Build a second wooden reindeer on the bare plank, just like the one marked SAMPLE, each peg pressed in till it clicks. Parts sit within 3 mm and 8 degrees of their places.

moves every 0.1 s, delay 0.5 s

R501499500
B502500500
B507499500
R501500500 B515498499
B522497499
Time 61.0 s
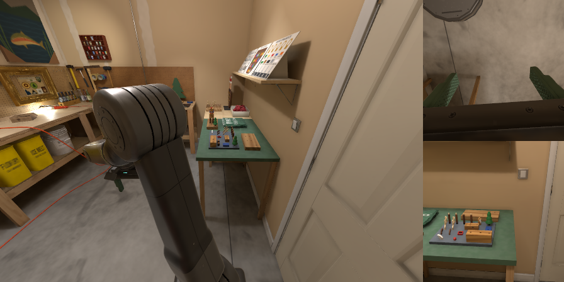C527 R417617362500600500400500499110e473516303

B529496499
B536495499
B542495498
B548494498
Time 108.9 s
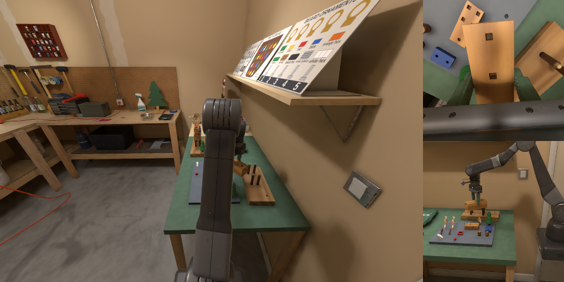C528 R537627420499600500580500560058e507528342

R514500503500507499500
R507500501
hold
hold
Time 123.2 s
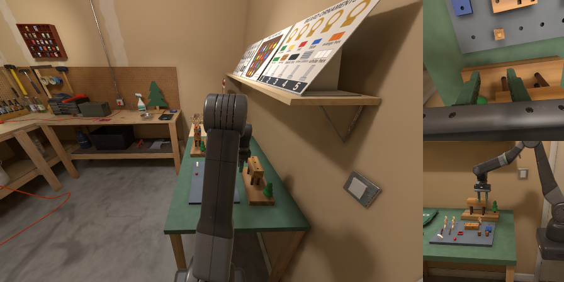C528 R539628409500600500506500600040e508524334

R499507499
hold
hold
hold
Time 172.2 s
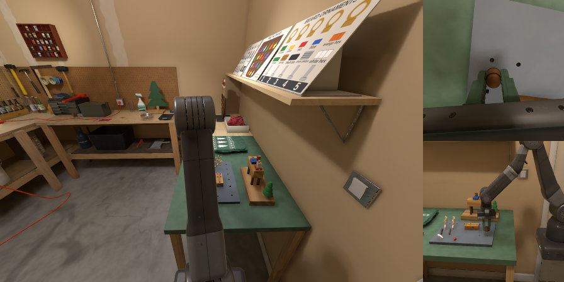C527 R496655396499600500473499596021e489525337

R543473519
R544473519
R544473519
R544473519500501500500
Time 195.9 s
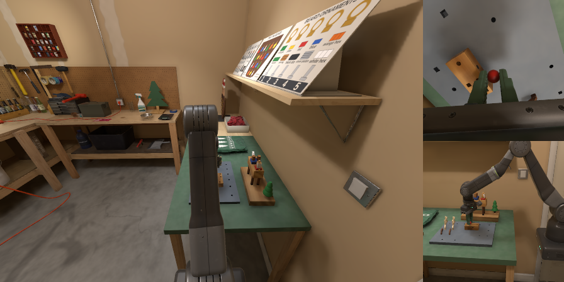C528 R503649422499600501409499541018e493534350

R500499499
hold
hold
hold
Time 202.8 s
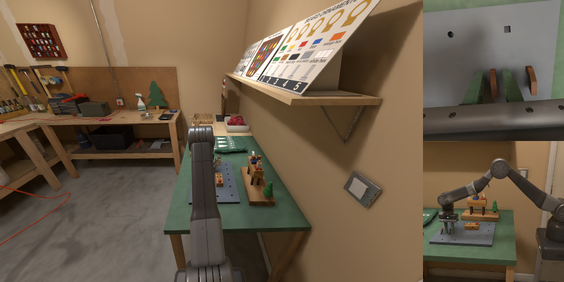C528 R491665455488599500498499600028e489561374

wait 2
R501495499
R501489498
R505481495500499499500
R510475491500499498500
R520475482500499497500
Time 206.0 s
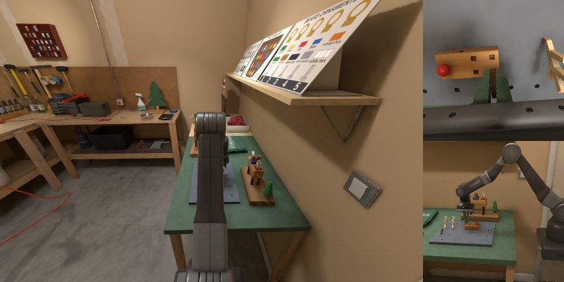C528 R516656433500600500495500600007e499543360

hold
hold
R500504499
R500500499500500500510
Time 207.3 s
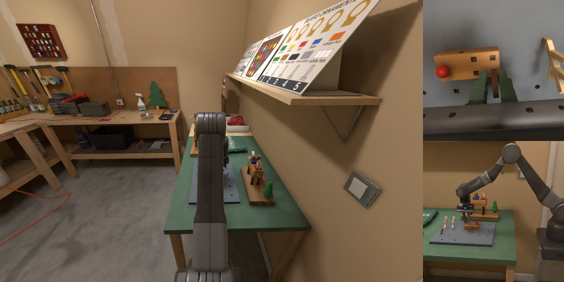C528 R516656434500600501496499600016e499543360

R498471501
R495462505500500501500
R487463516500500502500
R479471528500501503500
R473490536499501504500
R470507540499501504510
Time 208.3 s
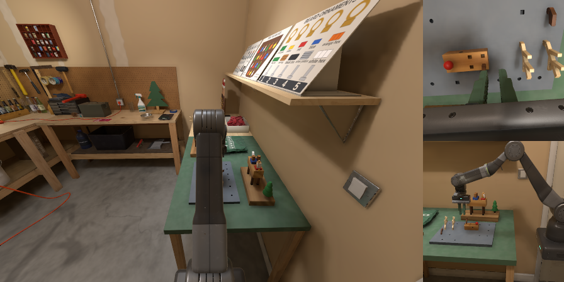C528 R511638441497600501496499600016e497540358

R483517521501501502500
R491511512
R497504504
hold
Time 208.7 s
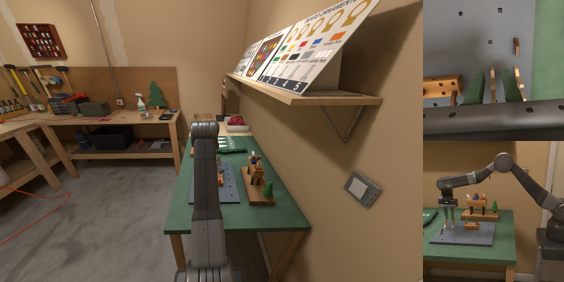C528 R498644459491600500498500600026e492556371

hold
R501502499
R501506499
R500513499500500501500
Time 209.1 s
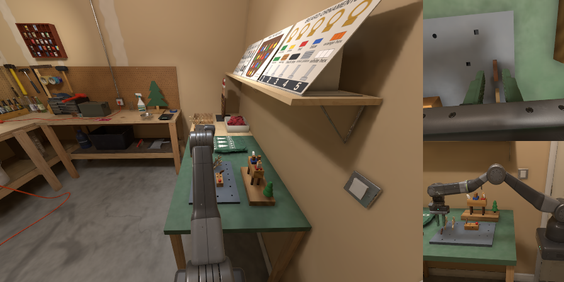C528 R491652469489599500499500600026e489569379

R500518499
R501521499
R500519499
R500514499
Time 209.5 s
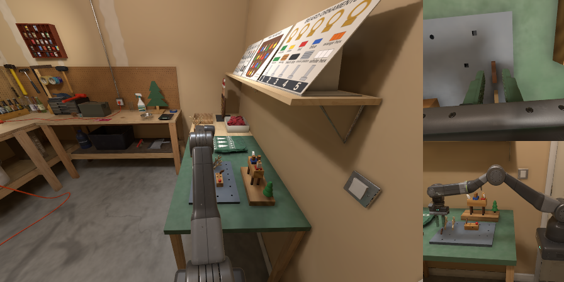C528 R491653469489599500499500600026e489569380

R500508499
R500503499
hold
hold
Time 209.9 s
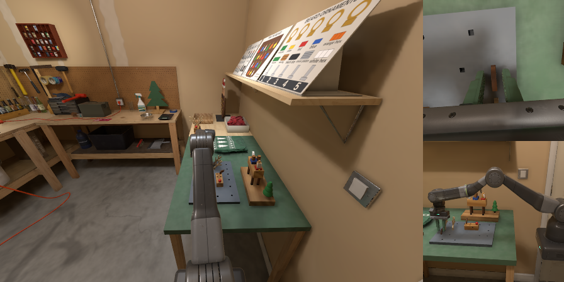C528 R491661469488599500499500600026e489572381

R500499499500499500474
hold
R501499499500500500500
hold
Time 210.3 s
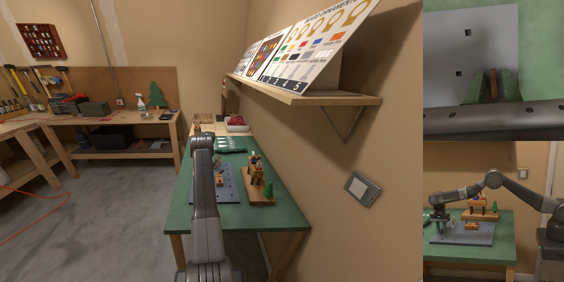C528 R491665469488599500499500600026e489574382

hold
hold
R500499499
hold
hold
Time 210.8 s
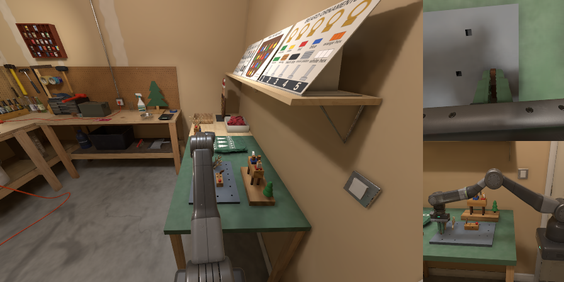C528 R491665469488599500498500600008e489574382

R500493499
R501487499500499500500
R502483496501493500500
R503484493502485499500
R504486491503476499500
R505489489503470499500
R506491488503468499500
R506492488503467498500
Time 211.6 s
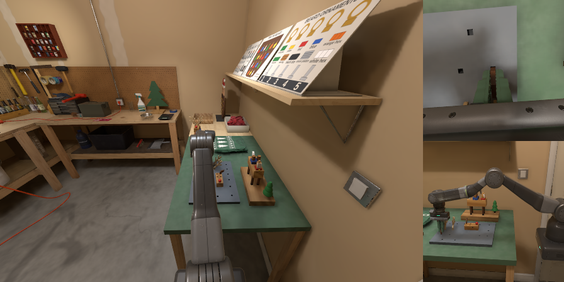C528 R491660468488599500494499600007e490572381

R507493487503467498500
R507494487503467499500
R507495486503467499500
R506495486503467499500
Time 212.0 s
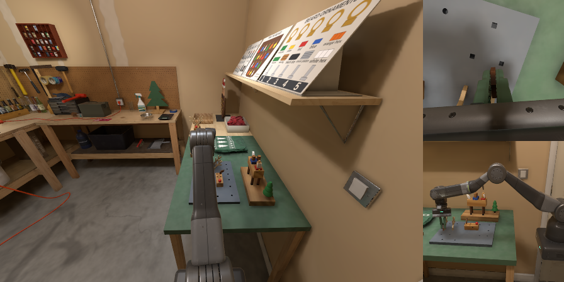C528 R493655464489599500453495588007e490565377

R506495487503467499500
R507496487502467499500
R507496486502467498500
R507496486502467498500
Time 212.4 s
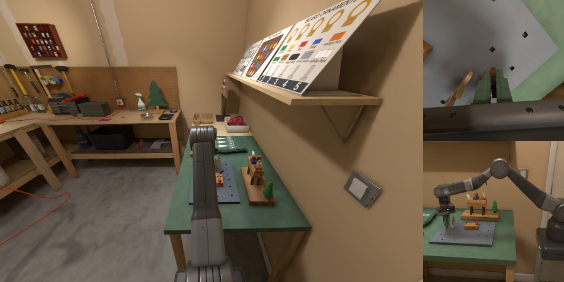C528 R496653460491600500420493560007e491561375

R506496486502467499500
R507497486502467499500
R507496486502467498500
R507496486501467498500
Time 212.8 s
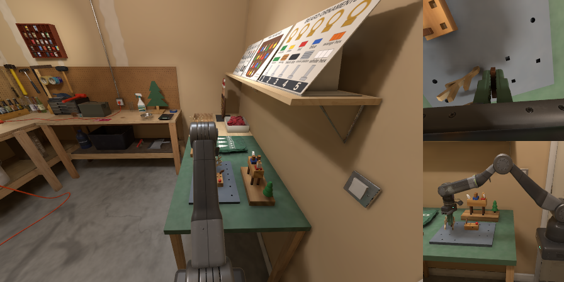C528 R498652454493600500401493513007e492555371

R507497486501467499500
R507497486501467499500
R507497486501467499500
R507497486501467498500
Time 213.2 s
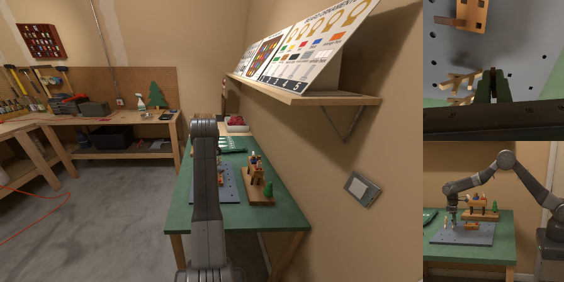C528 R501650448495600500407496464007e493550367

R507498486501467498500
R506497487500467499500
R506498487500469499500
R506499488500473499500
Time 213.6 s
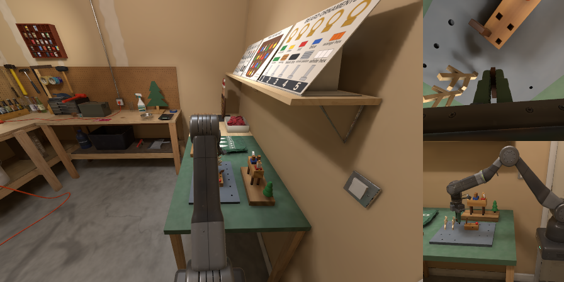C528 R504649443497600500436498423007e494546363

R505500490500482499500
R504502492500491499500
hold
R500500498
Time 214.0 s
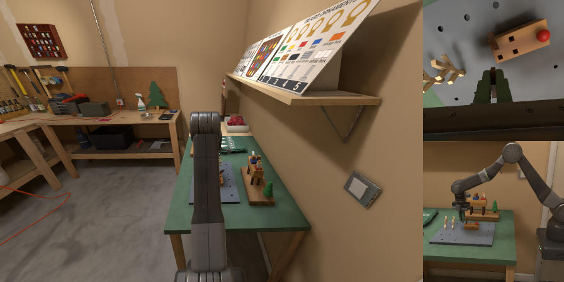C528 R507649437499600500481500402007e494542360

R500499499500500500500
hold
R500500499
R499502499
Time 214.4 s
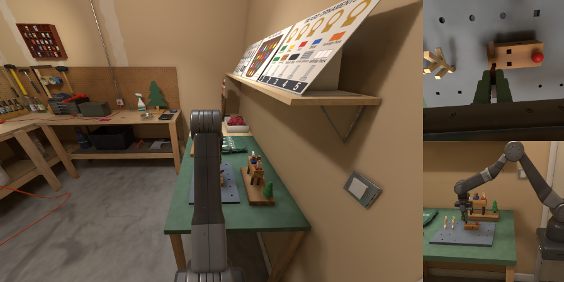C528 R509649433501600500504500400007e495540357

R499505499
R499508499500500501500
R499509499
R499508499
R500507499
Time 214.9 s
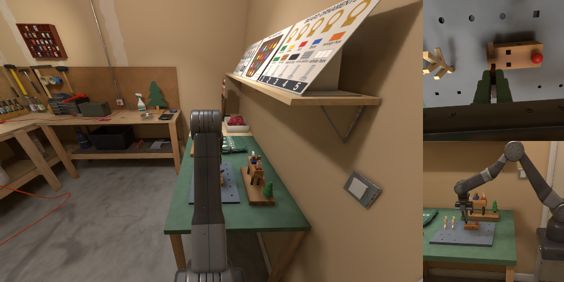C528 R509650433501600500504500400007e495540357

R500506499
R500506499
R500506499
R500506499
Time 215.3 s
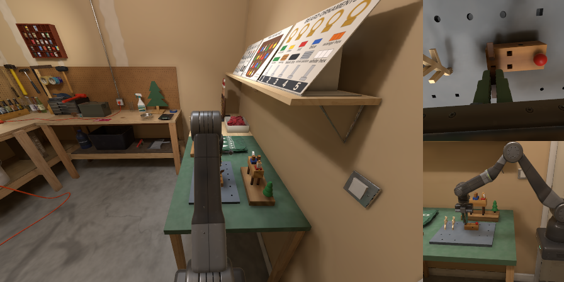C528 R509653433500600500504500400007e495541359

R500508499
R500508499500500500500
R500509499
hold
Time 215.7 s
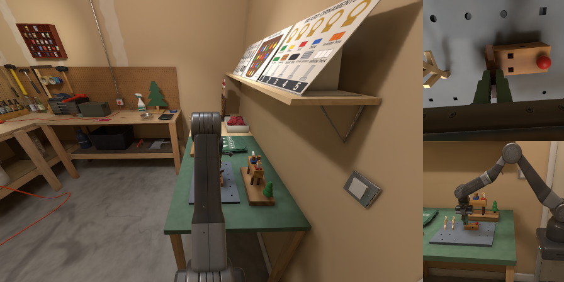C528 R509656433500600500504500400007e495542360

hold
R500504498
R500499498500500501510
R500499498500500500509
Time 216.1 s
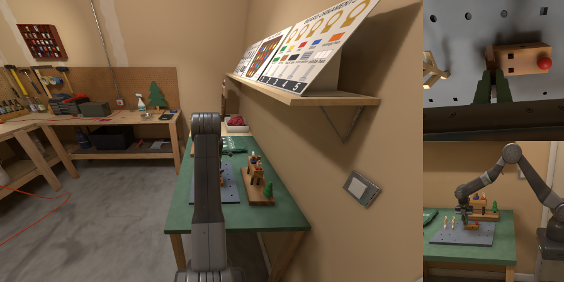C527 R509656434500600500504500400007e495543361

R500498499500500500500
hold
hold
hold
hold
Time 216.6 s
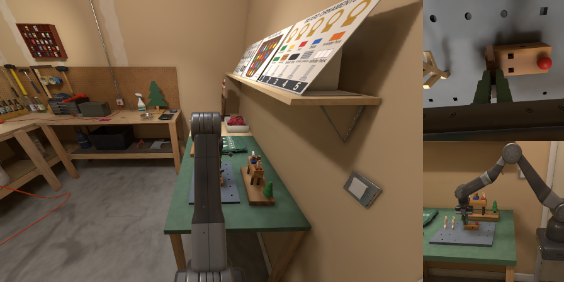C528 R509656433500600500504500400007e495542360

hold
R500494499
R500488499500501500500
R500484498500508500500
R500484499500516500500
R501486499500523500500
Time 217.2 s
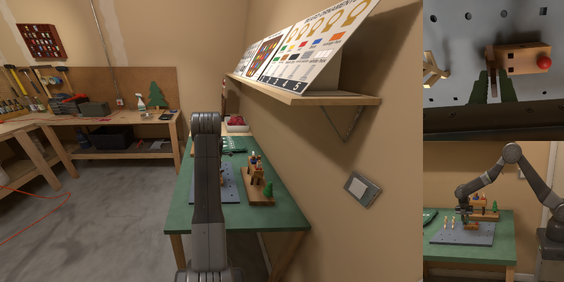C528 R509656433500600500504500400016e495542360

R501489498500529500500
R501490498500531500500
R501490498500531500500
R501490498500531500500
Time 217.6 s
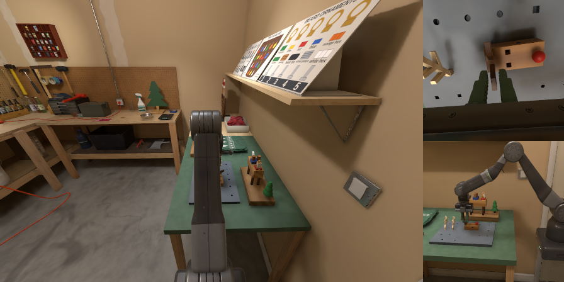C528 R509650433500600500492500400016e495540357

R501490497500531500500
R502490496500531500500
R504492495500531500540
R505496493500531500540
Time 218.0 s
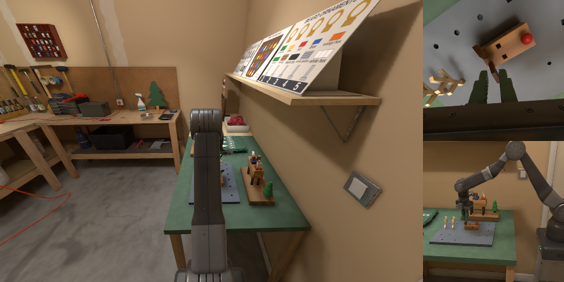C528 R509646433500600500454500411016e495538356

R506499492500530500540
R505501493500528500540
R504503494500524500525
R503504496500517500500
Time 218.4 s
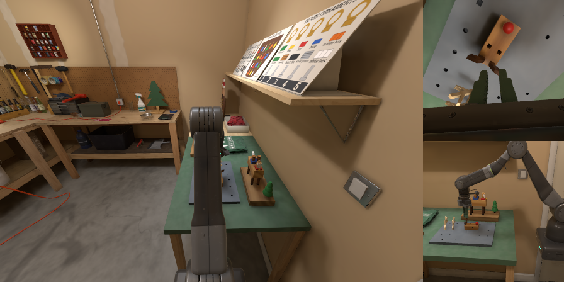C528 R510642432500600500419500442016e496536354

R502504498500510500500
hold
hold
hold
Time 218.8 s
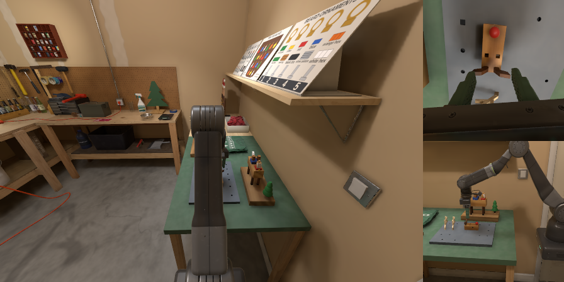C528 R512642429500600500402500482056e497535352

hold
hold
R500503499
R500507499
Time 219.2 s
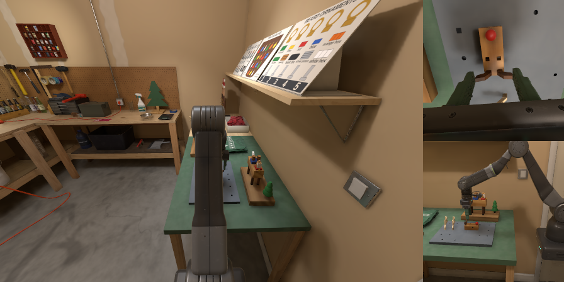C528 R513644429500600500400500495058e497535352

R500513499500501500500
R500519499
R500525499
R500527499
R500526499
R500522499
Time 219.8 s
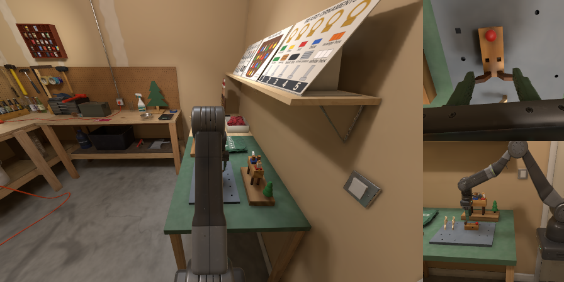C528 R513646429500600500400500495058e497536353

R500515499
R500508499
R500503499
R500501499
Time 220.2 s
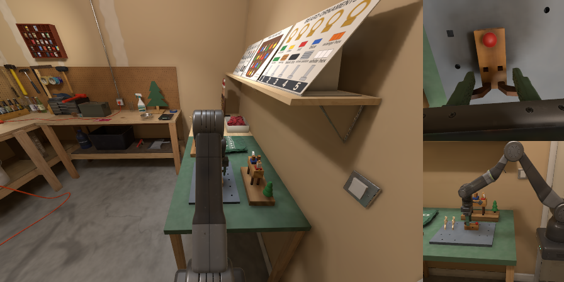C528 R513657429500600500400500496058e497540357

R500499499500500500460
R500499499500500500460
R500499499501500500460
hold
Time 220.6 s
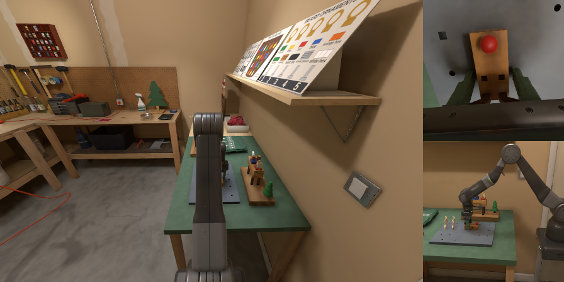C528 R513663429500600500400500496058e497543361

hold
R500499500500500500460
hold
hold
hold
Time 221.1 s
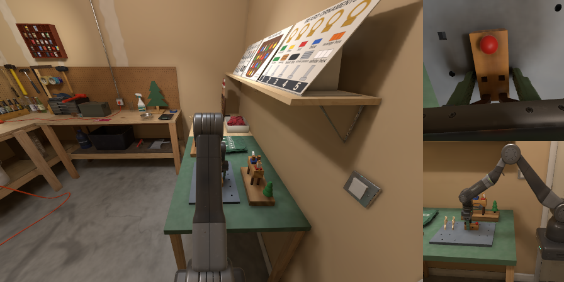C528 R513663428500600500400500496050e497543361

hold
hold
hold
R500494499
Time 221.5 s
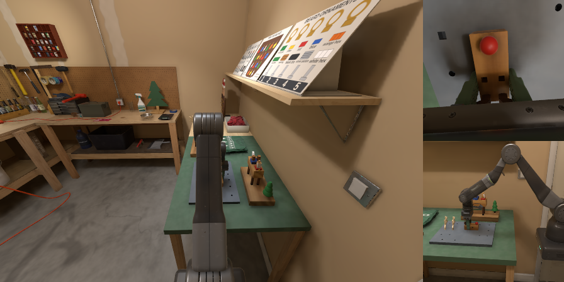C528 R513663429500600500400500496042e497543361

R500488499
R502478498
R505469497
R511461495
R517457493500501500500
R522456491499502500500
R526458489
R530461488500501500500
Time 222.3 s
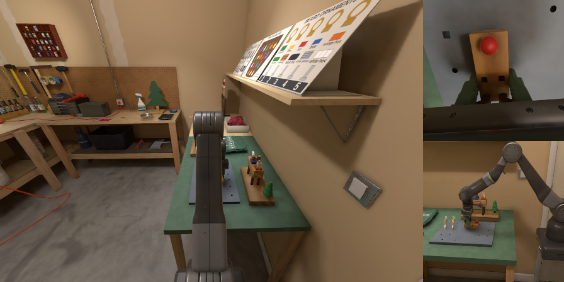C528 R514657428500600501400500496042e498539356

R533463487500501500500
R535465486500502500500
R535467486
R536468485500501500500
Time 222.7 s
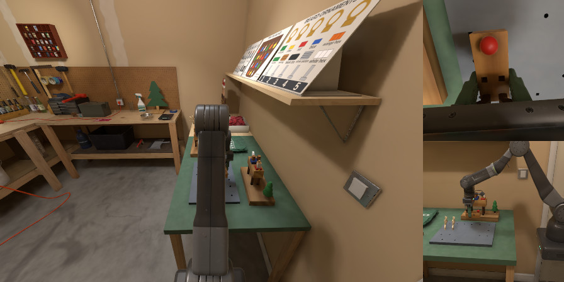C528 R520641426500600500400500497042e500533349

R536468486500501499500
R533471486500502499500
R529476488
R521484491
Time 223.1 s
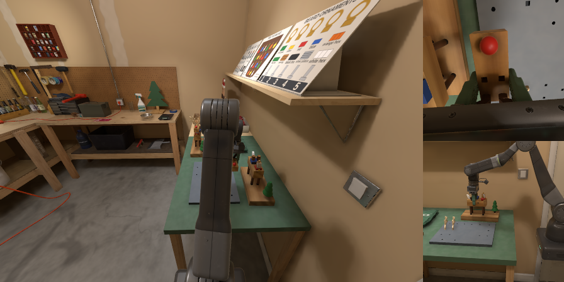C528 R534624420499600500400499499042e506528341

R512492494
R505497497
hold
hold
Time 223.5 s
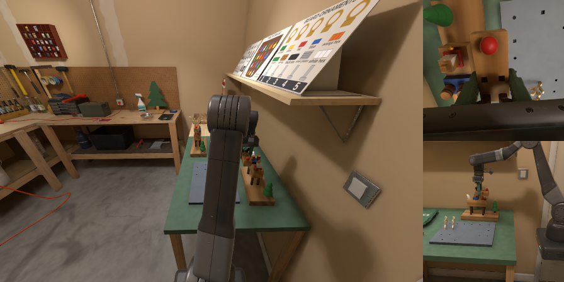C528 R549611414500600500400500501042e511525334

hold
hold
R503499499
R509500498
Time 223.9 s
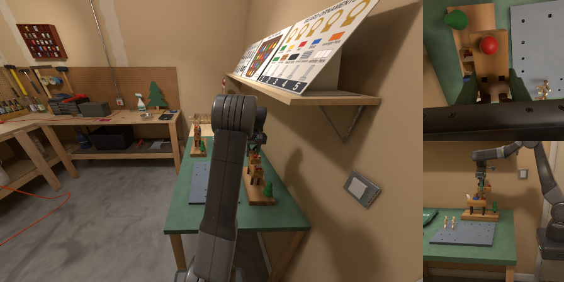C528 R556607412500600500400500502042e513524333

R518501498
R523503498
R522508498500501500500
R517511498
R508510499500500500500
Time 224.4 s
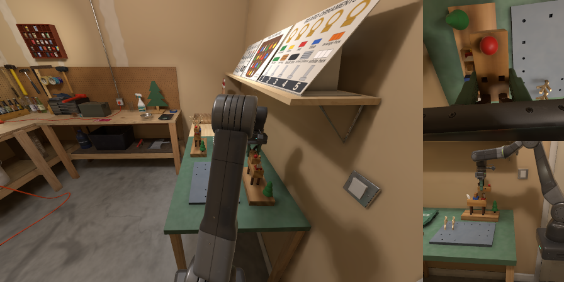C528 R557607412500600500400500502042e514524333

R501508499
R499507499
R499507499
R499507499
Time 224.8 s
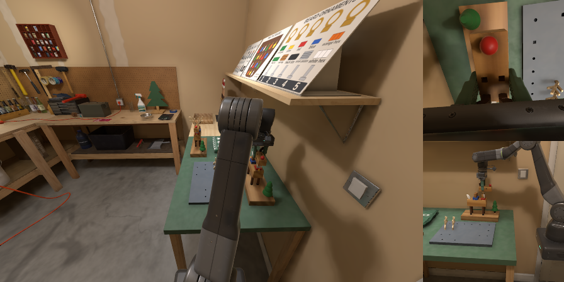C528 R566610411500600500400500502042e518526336

R499508499
R499510499
R499510499
hold
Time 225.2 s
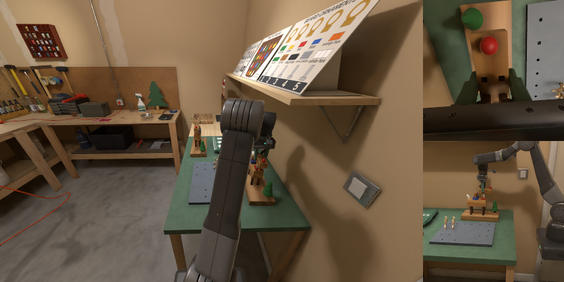C528 R568614411500600500400500502042e519528337

hold
R499503499
R499499499500500500514
R499498499
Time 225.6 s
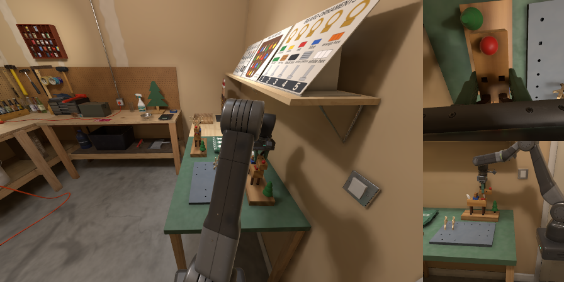C527 R568615412500600501400500502042e520528338

hold
hold
hold
hold
hold
